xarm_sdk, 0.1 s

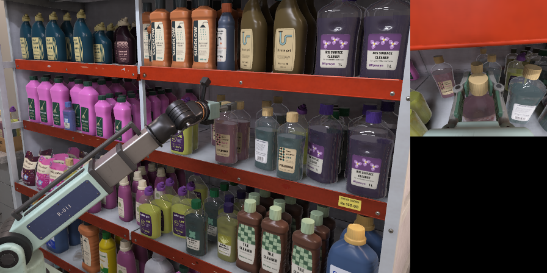R 660 -338 1308, 100 -10 0, -10 -100 0, 32. Base. Camera -413 -1030 1530, 78 57 -25, 59 -81 0
arm.set_servo_cartesian([659.5, -338.4, 1308.4, 132.4, -89.8, 42.1])
arm.set_gripper_position(284)
base.move(0.0, 0.0, 0.0)

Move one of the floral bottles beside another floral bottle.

arm.set_servo_cartesian([658.8, -339.0, 1301.1, 116.1, -89.8, 57.9])
arm.set_gripper_position(3)
base.move(0.0, 0.1, 0.0)
